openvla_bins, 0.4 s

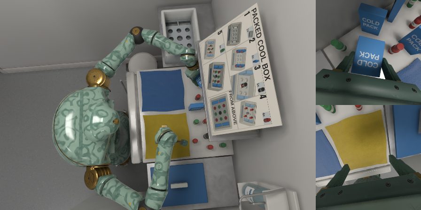R 33 179 1101, 0 21 98, 5 98 -21, 110. L 248 -148 1266, 47 48 74, -68 73 -4, 72. Base. Camera 1277, 0 -21 -98

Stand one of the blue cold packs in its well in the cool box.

128 128 128 128 128 128 255 114 125 120 156 165 160 143 128 128 128
